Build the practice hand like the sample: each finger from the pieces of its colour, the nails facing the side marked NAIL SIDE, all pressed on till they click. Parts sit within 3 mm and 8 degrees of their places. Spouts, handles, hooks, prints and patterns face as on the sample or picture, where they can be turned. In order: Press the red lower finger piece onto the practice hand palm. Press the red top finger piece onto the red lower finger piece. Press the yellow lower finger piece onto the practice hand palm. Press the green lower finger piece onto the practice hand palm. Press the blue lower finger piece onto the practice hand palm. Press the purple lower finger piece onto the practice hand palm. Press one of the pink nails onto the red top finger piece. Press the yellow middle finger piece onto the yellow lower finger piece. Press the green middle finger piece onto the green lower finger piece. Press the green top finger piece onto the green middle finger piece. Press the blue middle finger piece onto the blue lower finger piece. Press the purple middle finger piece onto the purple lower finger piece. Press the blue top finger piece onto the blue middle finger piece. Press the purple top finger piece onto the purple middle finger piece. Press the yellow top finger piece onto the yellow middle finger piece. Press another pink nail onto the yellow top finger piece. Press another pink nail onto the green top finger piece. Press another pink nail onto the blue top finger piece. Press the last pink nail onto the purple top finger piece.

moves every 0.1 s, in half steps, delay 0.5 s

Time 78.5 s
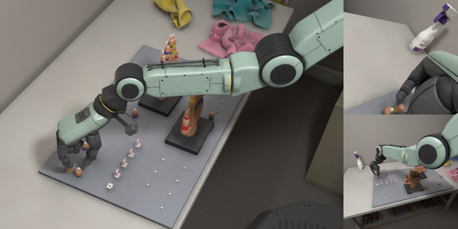C544 R470773489500600500403500477011t519535648i521577650m508552590r487549580e582696506

R500510500
R500504500t500504500i500496500
R500502500t500504500i501494500
Rt500499500i500498499
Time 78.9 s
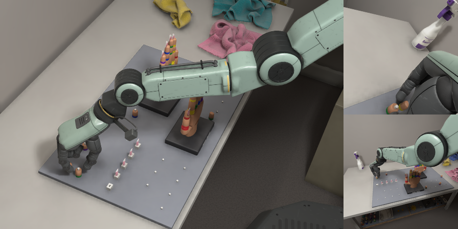C544 R470778489500600500403500477011t519535648i521577650m508552590r487549580e580694506

Rt501505499i501493498m500500498r500500499
Rt501511496i502488495m500499496r500500496
Rt502515495i503486495
Rm500500496r500500496
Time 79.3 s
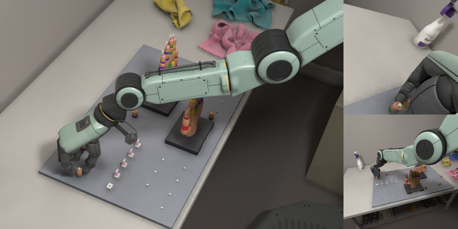C544 R470780489500600500403500477004t519539649i521572650m508552590r487549580e579693506

Rt502515496m500500496r500500497
R500496500i501486495m500500496r500500497
R501484503m500500496r500501497
R505472504500502500500
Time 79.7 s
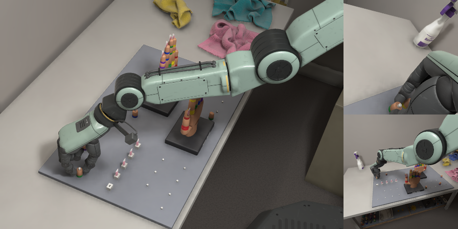C544 R470780489500600500403500477002t519539648i522569650m508552587r487549577e579693506

R518464510t503514496m500500496r500501497
R530462517500502500500
R537460521500504500500t504514496m500501497r500501497
R544458525501504498500
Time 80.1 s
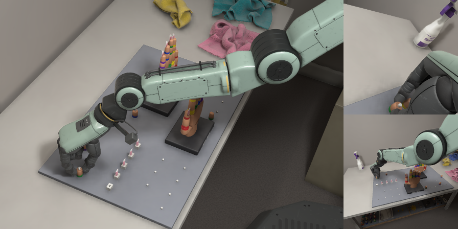C544 R470779489500600500403500477001t518540648i522569650m508552582r487549573e579693506

R549456529501506498500
R554454533501508498500m500501499r500501499
R563450538501510498500
R568446542501514498500
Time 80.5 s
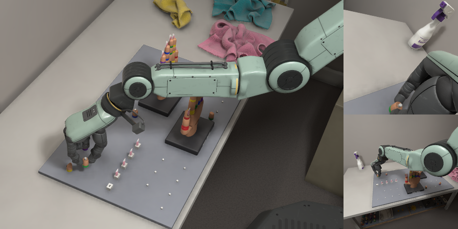C544 R475771492500600500402500479001t518540648i522569650m508552578r487550570e587700507

R572444543501520498500
R575444546501524498500
R577444547501526498500
R577444547499528497500
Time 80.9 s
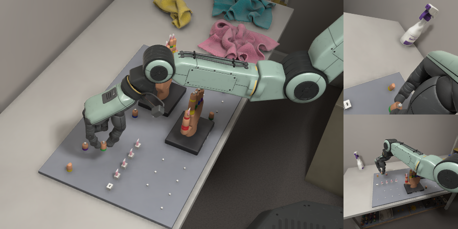C544 R486761498500600500401500484002t519540648i522569650m508554576r487551568e600709509

R579446548499530497500
R579448548501530496500
R581452546501530496500
R583456547501528498500
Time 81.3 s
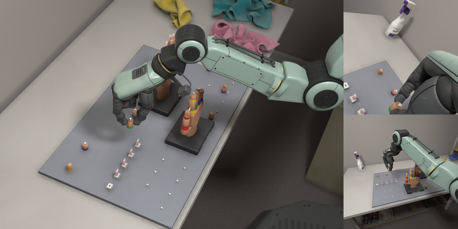C544 R502749508499600500400499500002t519540648i522569650m508554576r487551567e614715511

R583466547501524498500
R578480543501520496500
R564500536501514496500
R547516524501508498500
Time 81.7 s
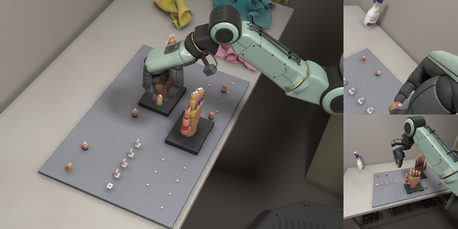C544 R520737518499600500402499522002t519540648i522569650m508554576r487551567e626719512

R525526513501504498500
R509528505
R502518501501502498500
Rt504515496i502487496
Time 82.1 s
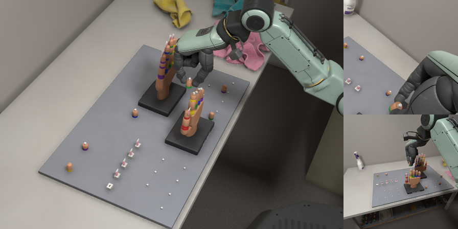C544 R537731527499600500407500538002t519540648i522569650m508554576r487551567e637721512

hold
hold
R497502501
R497506503499500502500
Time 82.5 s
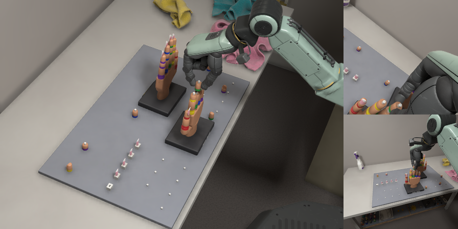C544 R542736530500600500409500540002t519540648i522569650m508554576r487551567e645722511

R497506503
R499506502
R500508500
R501512498
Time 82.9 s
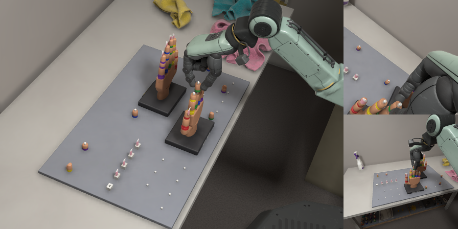C544 R542736529500600500409500541002t520541648i521570650m508554576r487551567e645722511

R500514500
R500516500
R500522500
R500526500
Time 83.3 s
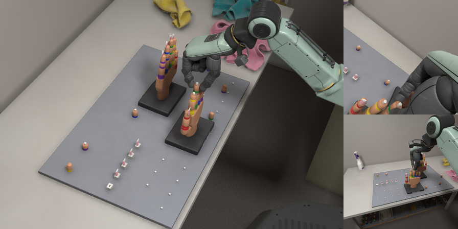C544 R542737530500600500409500541002t520541648i521570650m508554576r487551567e646722511

Rt501513496i503485495
hold
hold
R500512500t501507498i501493498
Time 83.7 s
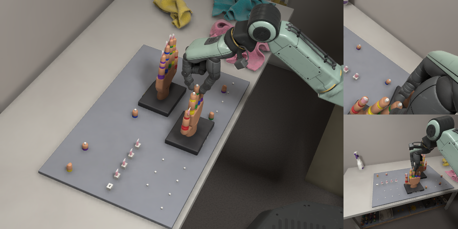C544 R542739530499600500409499541002t520540648i521569650m508554576r487551567e647722511

R500504500t500501500i499501500
R500504500t501500500
Rt501500500i499501500
Rt501500500i500501500
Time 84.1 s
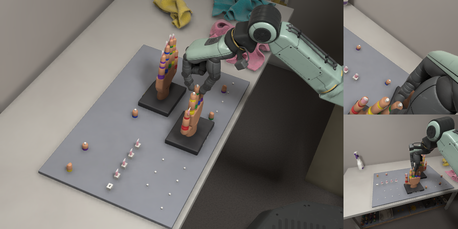C544 R542740530498600500409499541002t520540648i522569650m508554576r487551567e647722511

Rt500499500i500502500
Rt500496500i500505500
Rt500496500
Rm500500501r500499501
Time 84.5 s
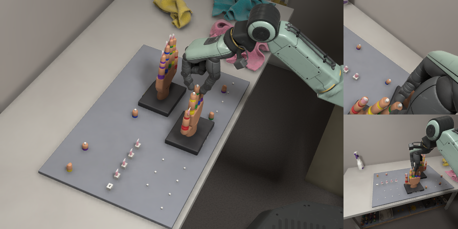C544 R542739530499600500409500541005t519538648i522570650m508554576r487551567e647722511

R500490500t500499500i499503500m500499506r500498506
R500476500t500501500i499502500m500499505r500497508
R501466503500496500500m499499508r500498508
R504466508498492499500m499500505r500499506
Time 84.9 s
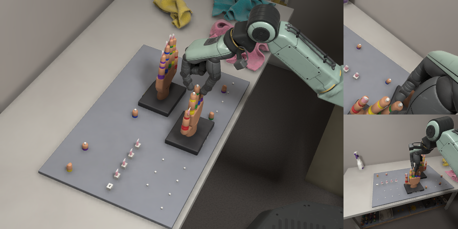C544 R542740530500600500409500541009t520536648i521574650m508554576r487551567e647722511

R513476523497490501500m500501505r500500504
R525492544495486503500m500500503
R536518556493480502500m500500503
R539542560493476502500
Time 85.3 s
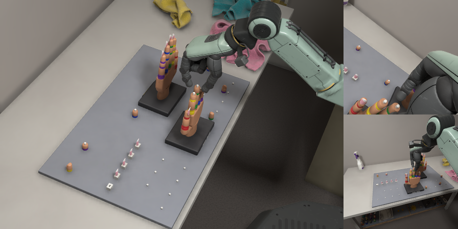C544 R542736530500600500409500541011t520534648i521577650m508553581r487549574e646722511

R540562556496474501500m500500502
R538578549496470501500
R533590539496468501500
R528598524496466501500
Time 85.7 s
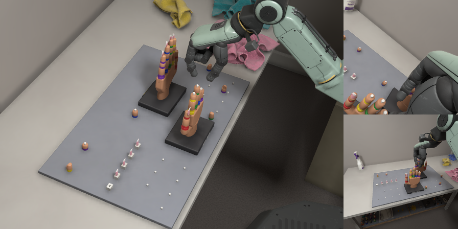C544 R546733537499600497405500532011t520535648i521578650m508553587r487548579e645722512

R521596511496466499500
R515586505496472499500
R510572501498478499500
R504550499500486500500
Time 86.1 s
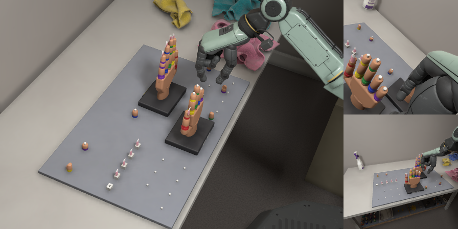C544 R554748548499600492401500510011t520535648i521578650m508552589r487548579e651722510

R503530499500494500500
hold
R500504500
hold
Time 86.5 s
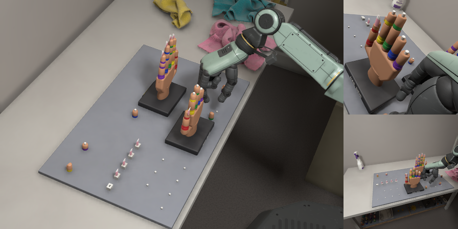C544 R559768550502599488401500487011t520535648i521578650m508552589r487548579e652722510

R500500500
R500504500
R500516500
R500526500
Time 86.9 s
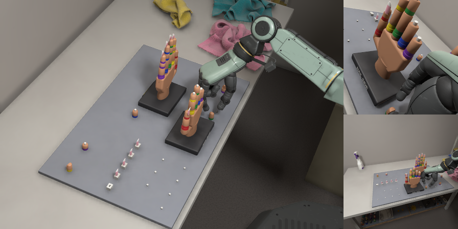C544 R559773550502599488402500482011t520535648i521578650m508552589r487548579e651722510

R500530500500502500500
R500526500t500502500i500497500
R502518501t500504500i501495500
R500510500i501495500
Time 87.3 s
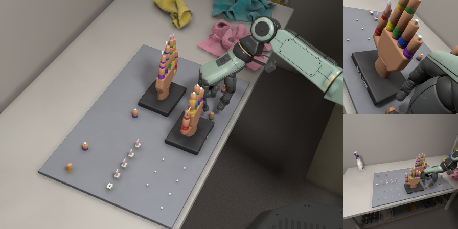C544 R559774550502599488402500482011t520535648i521578650m508552589r487548579e651722510

Rt500503500i501495500
R500500500t499503500i500495500
Rt499503500i500495500
Rt500501500i500498499
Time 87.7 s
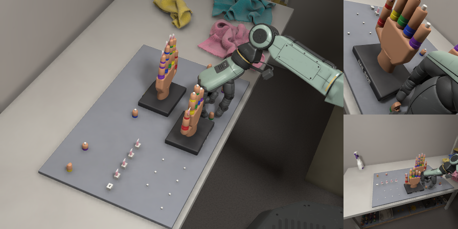C544 R559780550502599488401500483009t520536648i521576650m508552589r487548579e651722510

Rt501506498i501493497m500500499r500500499
Rt502512496i502488495m500500496r500500496
Rt502515495i503486495
Rm500500496r500500496
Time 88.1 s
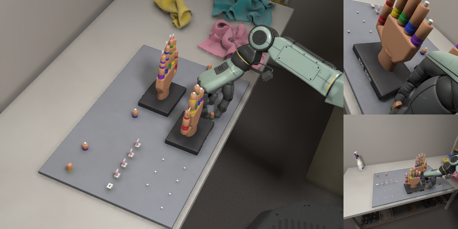C544 R559781550502599488401500483003t519539649i521571651m508552589r487548579e651722510

R500494500500502500500m500500496r500500497
R500482500500504500500m500500496r500500497
R498470499500510500500i501486495m500500496r500501497
R499460497500520500500
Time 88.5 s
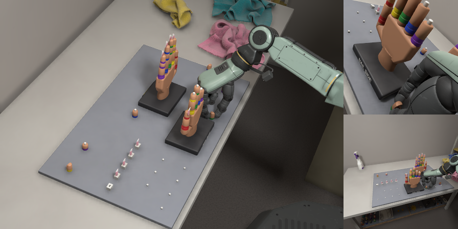C544 R559781550502599488401500483001t520541648i522569650m508553587r487548577e651722510

R497452495500528500500m500500496r500501497
R496446494500532500500
R494442494500536500500m500501497r500501497
R492438491500536500500
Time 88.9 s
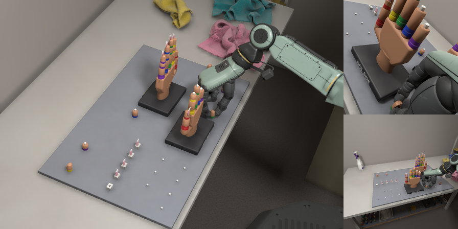C544 R559779550502599488401500486000t520541648i523569650m508553582r487548573e652722510

R491436490500536500500
R491436489500536500500m500500499r500501499
R490436486500536500500
R487434483500538500500
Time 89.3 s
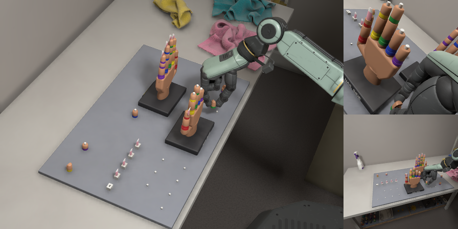C544 R558767549499599488400500508001t520541648i522569650m508553578r487550569e656722506

R484434480500538500500
R482436477500536500500
R478438471498536499500
R475440468498536499500
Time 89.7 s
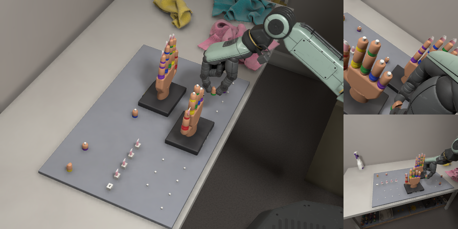C544 R556753547496599489406500535001t520541648i522569650m508554576r487551567e659722505

R474446466501536498500
R472456465501536498500
R472468465498536499500
R477484469498534499500
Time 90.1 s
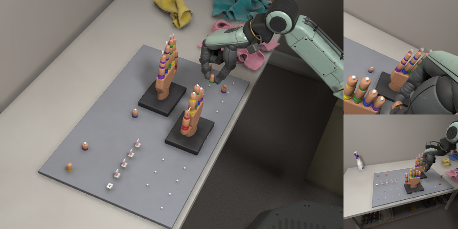C544 R553739543492599491420499560001t519541648i522569650m508554576r487551567e657722508

R481496475501532498500
R486506480501528498500
R492514487498520499500
R496522494498512499500
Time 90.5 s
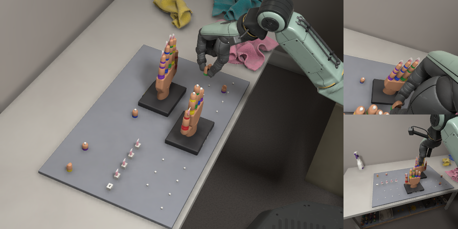C544 R547728535490599493440499580001t519541648i522569650m508554576r487551567e645722511

R498524499500506500500
R500514500
hold
R500498500500500500500
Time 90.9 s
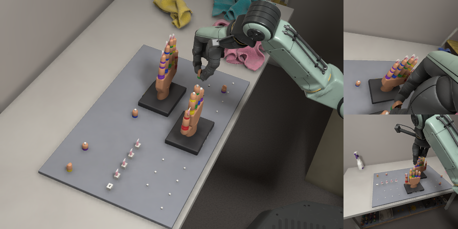C544 R543728530489599495460500592001t520541648i522569650m508554576r487551567e636721510

hold
R500500500502498501500
R501504498505490504500
R501506498507486504500
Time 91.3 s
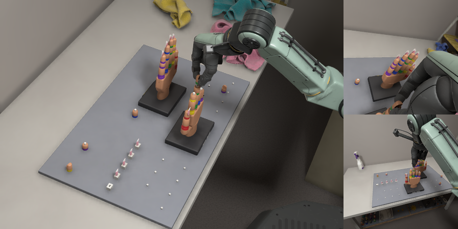C544 R543731530489599496464500593001t519541648i522569650m508554576r487551567e636721510

R501506498
R500506500
R499510502
R500512500
R500516500
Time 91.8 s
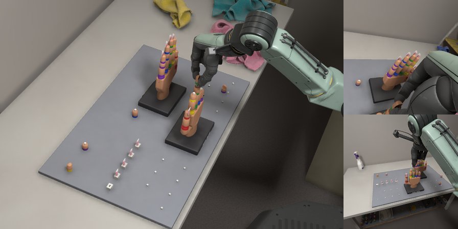C544 R542732530487599498460497592001t519541648i522569650m508554576r487551567e638722510

R500518500
R501520498500506500500
R501522498500508500500
R500522500
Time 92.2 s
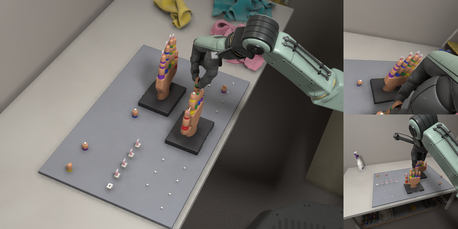C544 R542733530487599498458496591001t519541648i522569650m508554576r487551567e641722510

hold
hold
R500510500t501507498i501492497
R500504500t500501500i500498500
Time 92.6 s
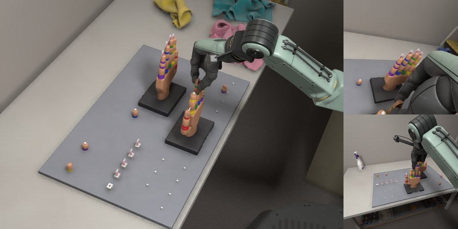C544 R542735530486599499461495592000t519542647i522569650m508554576r487551567e642722510

R498504499t500499500i500501500
hold
Rt500499500i500501500
Ri500501500
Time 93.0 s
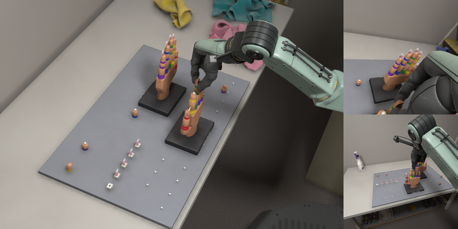C544 R543735530485599499461495592000t519542647i522569649m508554576r487551567e642722510

Rt500497500i499503500
hold
hold
Rt501499500i500503500m500500502r500498505
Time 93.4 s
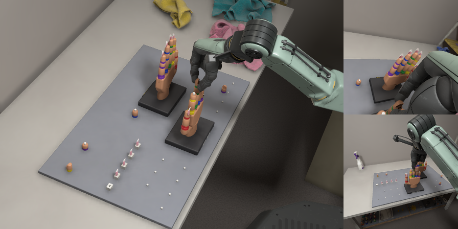C544 R542735530486599499461495592003t519540648i522570650m508554576r487551567e641722510

R500492500t501499501m500499509r500498506
R500476500m500499506r500499506
R496464501499500497500t500498501i499502501m500497506r500499507
R489462502i499502500m500498505r500499506
R473472506501500496500r500499505
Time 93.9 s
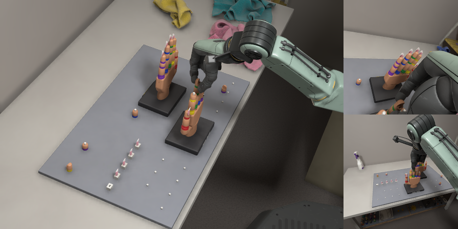C544 R542736530487599499461496592007t518537648i521573650m508554576r487551567e641722510

R453486509502498494500
R432510515500496494500m500501502
R420536519500496494500
R416556524502496494500m500501501
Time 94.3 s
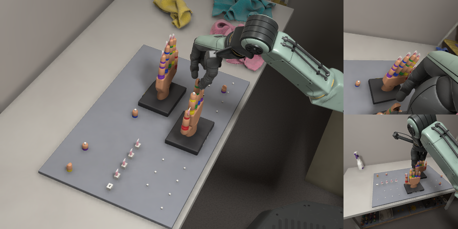C544 R542731530487599499461496592009t519536649i521576650m508552583r487549575e638722510

R420566524501496496500m499501501
R428574526501496498500
R433580530501496498500m500501501
R442584533501496498500
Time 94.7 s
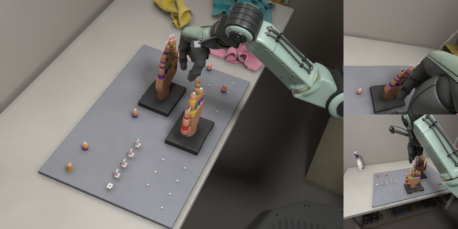C544 R533728532491600499460497592010t519535649i520578650m508550587r487548580e626719509

R456588536501494498500
R470590534501494498500
R483586524503496499500
R493568515502498501500
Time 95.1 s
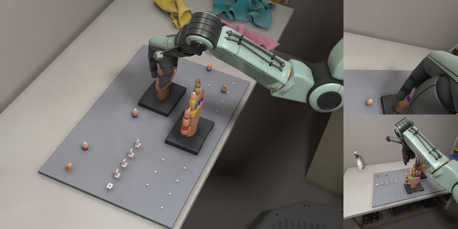C544 R515742537496600499457499590011t519535649i520578650m508552589r487548580e615716511

R500548506
R502530501
hold
hold
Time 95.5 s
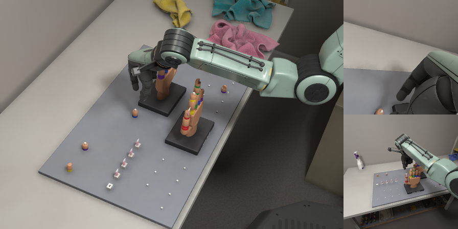C544 R505761545500600499454501589011t519535649i520578650m508552589r487548580e609713514

hold
R500512500
R500526500
R500530500
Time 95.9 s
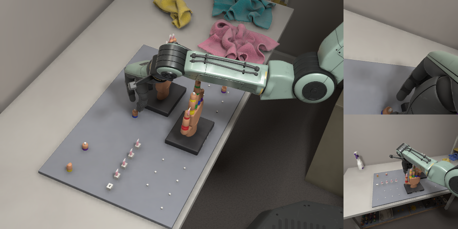C544 R504773547500600500453500588011t519535649i520578650m508552589r487548580e608713514

R500528500t500502500i500499500
R500520500t500505500i500496500
R500512500t500505500
Rt500505500i500496500
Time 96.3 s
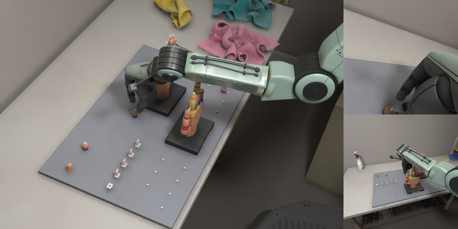C544 R504774547500600500453500588011t519535649i520578650m508552589r487548580e608713514

Rt500505500i500496500
R500500500t500505500i500496500
Rt500502499i500498499
Rt501508497i501492497m500500498r500501498
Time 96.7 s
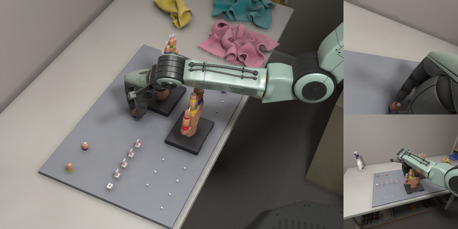C544 R504780547500600500453500588009t519537649i521577650m508552589r487548580e608713514

R500500500501500498500t502513495i502487495m500499496r500500496
R500500500t502515495i502486495
Rm500500496r500500496
R500498500i502487496m500500496r500500497
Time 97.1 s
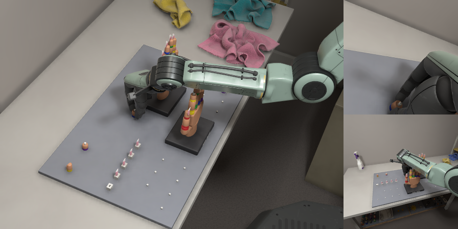C544 R504780547500600500453500588002t519541649i521573650m508552590r487548580e608713514

R501486498500498500500m500500496r500500497
R501468496500494500500m500500496r500501497
R508448490500486500500
R512430483500478500500m500500496r500501497
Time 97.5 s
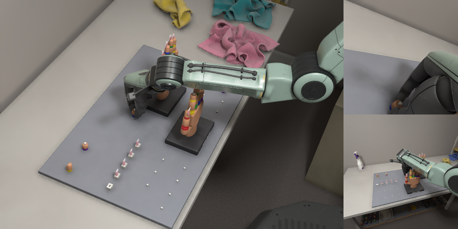C544 R504780547500600500453500588000t519543648i521572649m508552586r487548576e607713514

R520416477500470500500
R529408476500468500500m500501497r500501497
R542408482498466499500
R552410490498464499500
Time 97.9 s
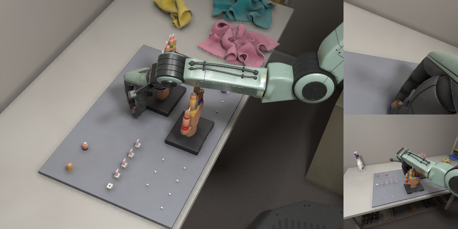C544 R504777546500600500451500587000t519543648i521572650m508552581r487549572e608713514

R562416498498466499500t502513496m500501499r500501499
R570424505499468497500
R578432505499468497500
R582440502501470498500
